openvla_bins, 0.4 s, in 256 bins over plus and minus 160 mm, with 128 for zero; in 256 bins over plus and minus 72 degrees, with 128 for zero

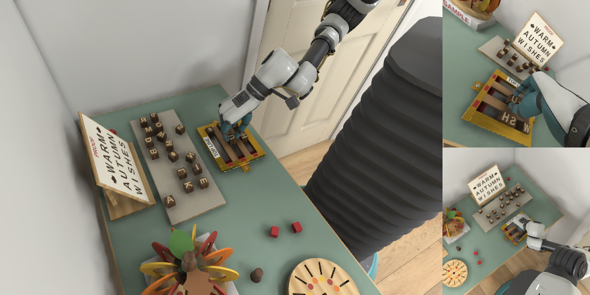R 30 -32 744, -12 64 76, -89 27 -37, 6, tips 16 32 124, 16 62 125, 7 45 63, -10 43 55, -22 41 51. Base. Camera 597, 8 -63 -78

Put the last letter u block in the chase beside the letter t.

126 128 132 128 128 128 0 128 128 128 128 128 128 128 128 128 128 128 128 128 128 128 128 128 128
